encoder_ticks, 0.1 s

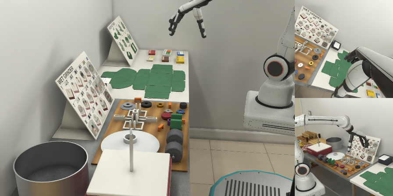R joints 23 -17 113 2 59 -46, 512 -116 1129, 0 0 -100, 100 0 0, 136, tips 21 -15 175, 30 148 177, 6 149 178, -18 150 173, -40 147 146. Torso joints 457. Base. Camera 204 1592 1541, 26 -87 -41, -96 -29 1
2313,1855,3339,2075,2715,1520,136,21,-15,175,30,148,177,6,149,178,-18,150,173,-40,147,146,457,0,0,2048

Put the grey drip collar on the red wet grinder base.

2314,1855,3336,2073,2720,1519,136,21,-15,175,30,148,177,6,149,178,-18,150,173,-40,147,146,431,0,0,2048
